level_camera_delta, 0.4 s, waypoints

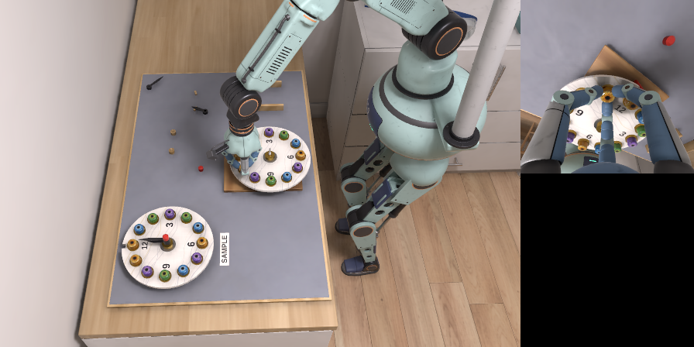R -40 1058 803, 0 100 -1, -14 1 99, 17, tips 0 -16 146, 14 8 146, -15 9 146. Base. Camera 1126, 0 81 59, 100 0 0

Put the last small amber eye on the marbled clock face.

R500500499500500500505t500497500i503502500m497502500 B500500500
